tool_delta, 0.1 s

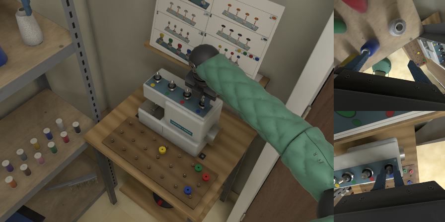R 137 763 661, 10 98 14, 79 0 -61, 20. L -413 455 696, 0 100 0, 100 0 7, 110. Camera 1715, 2 78 63, 100 -2 0

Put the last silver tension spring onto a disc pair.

R500500500500500500515 L500500500500500500500
